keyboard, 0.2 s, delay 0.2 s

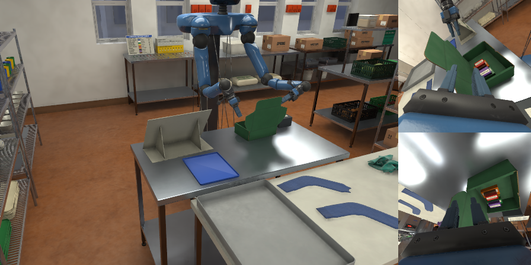R 279 731 1854, 47 87 -13, -6 18 98, 30. L 595 687 2009, -83 38 -40, -6 65 75, 36. Base. Camera 927, 1 42 91, 100 -2 0

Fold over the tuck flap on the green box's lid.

R> d8 r7 s19 i3 q9 l4 L> d7 r11 s17 i11 q4 j14
